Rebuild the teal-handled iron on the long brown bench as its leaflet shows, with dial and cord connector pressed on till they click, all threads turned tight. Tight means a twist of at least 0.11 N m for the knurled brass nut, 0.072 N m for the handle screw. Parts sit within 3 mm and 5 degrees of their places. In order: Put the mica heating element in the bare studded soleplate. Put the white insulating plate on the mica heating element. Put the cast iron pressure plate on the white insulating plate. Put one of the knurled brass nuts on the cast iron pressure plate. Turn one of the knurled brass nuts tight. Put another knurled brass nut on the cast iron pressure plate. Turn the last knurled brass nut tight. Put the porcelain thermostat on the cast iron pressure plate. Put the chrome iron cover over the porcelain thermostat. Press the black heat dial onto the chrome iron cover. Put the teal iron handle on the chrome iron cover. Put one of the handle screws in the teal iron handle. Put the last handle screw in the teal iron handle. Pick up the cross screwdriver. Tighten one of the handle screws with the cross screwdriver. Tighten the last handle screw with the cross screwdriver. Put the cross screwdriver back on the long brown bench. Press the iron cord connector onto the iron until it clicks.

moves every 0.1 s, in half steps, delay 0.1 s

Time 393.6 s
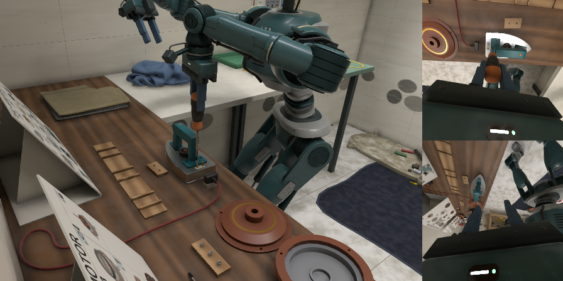C528 R455560527540584464545517588050e471544605 L494585457500600499466501594028e556544419

L502508500502604500500e506502499
L502508500502606500500e506502499
L502508500502606500500
L502508500502604500500
L502508500502604500500
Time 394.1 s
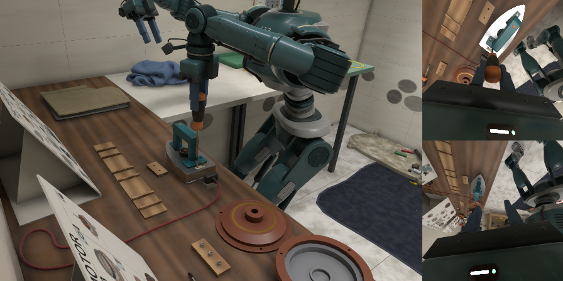C528 R455560527540584464545517588050e471543605 L494585457499600499558501581028e557545419

L500508500500604498500
L500508500500604498500
L500508498502606498500e502500500
L502508498502604500500
L502508498500604500500
